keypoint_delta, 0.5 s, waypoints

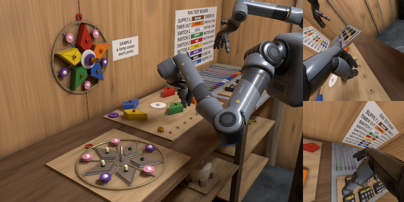R 383 302 1568, 0 100 0, -30 0 95, 96, tips 17 -13 122, 29 106 123, 6 107 125, -18 107 121. L 154 473 1189, 6 99 10, -62 11 -78, 5, tips 16 -35 123, 24 -56 125, 6 -57 125, -13 -42 59. Base. Camera 586, 0 36 93, 100 0 0

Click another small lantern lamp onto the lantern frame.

R500500500500500500500500500 L438500390502500504485501503t501492498i500504498m500503499r500499499 B500500500
